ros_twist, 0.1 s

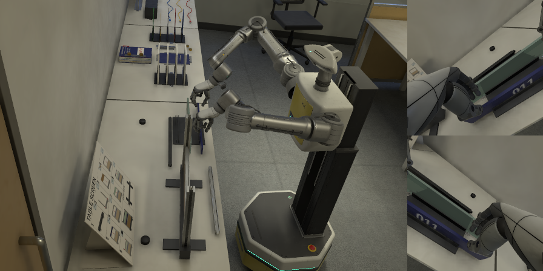R 525 -380 99, 3 0 -100, 100 -8 3, 20, tips 16 32 134, 26 68 135, 7 69 135, -11 44 71. L 545 -141 104, 2 1 -100, -100 8 -2, 20, tips 16 -32 134, 26 -69 135, 6 -69 136, -11 -43 71. Base. Camera 895 1442 1317, -17 -77 -61, -98 15 9

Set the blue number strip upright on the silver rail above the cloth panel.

right_twist: {linear: {x: 0.000, y: -0.005, z: -0.050}, angular: {x: 0.00, y: 0.00, z: 0.00}}
right_gripper: {position: 0.020}
right_thumb: {thumb_x: 0.000, thumb_y: 0.000, thumb_z: 0.000}
right_index: {index_x: 0.000, index_y: 0.000, index_z: 0.000}
right_middle: {middle_x: 0.000, middle_y: 0.000, middle_z: 0.000}
right_ring: {ring_x: 0.000, ring_y: 0.000, ring_z: 0.000}
left_twist: {linear: {x: 0.001, y: -0.004, z: -0.062}, angular: {x: 0.00, y: 0.00, z: 0.00}}
left_gripper: {position: 0.020}
left_thumb: {thumb_x: 0.000, thumb_y: 0.000, thumb_z: 0.000}
left_index: {index_x: 0.000, index_y: 0.000, index_z: 0.000}
left_middle: {middle_x: 0.000, middle_y: 0.000, middle_z: 0.000}
left_ring: {ring_x: 0.000, ring_y: 0.000, ring_z: 0.000}
cmd_vel: {linear: {x: 0.000, y: 0.000}, angular: {z: 0.00}}
